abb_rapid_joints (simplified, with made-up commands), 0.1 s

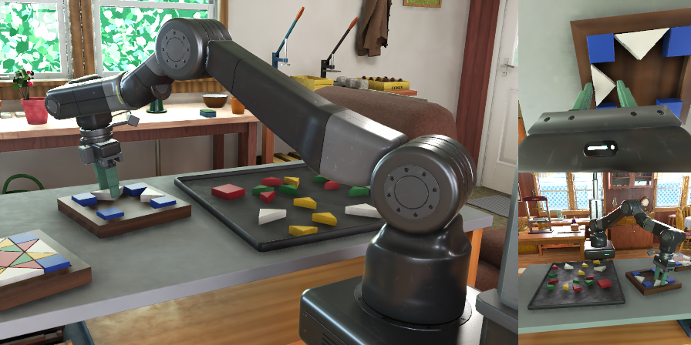R joints -29 75 27 -9 81 -72, 756 267 905, 3 -16 -99, -98 -21 0, 45. Torso joints 496. Base. Camera -445 547 1278, 84 -47 -26, -48 -87 2
MoveAbsJ [-28.6,74.6,26.9,-8.9,81.0,-71.9], v10, fine, tool0;
g_MoveTo 45.1;
Set_torso [496.1];
Set_base [0.0,0.0,0.0];

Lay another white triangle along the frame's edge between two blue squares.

MoveAbsJ [-28.6,74.0,27.0,-8.9,81.6,-72.0], v40, fine, tool0;
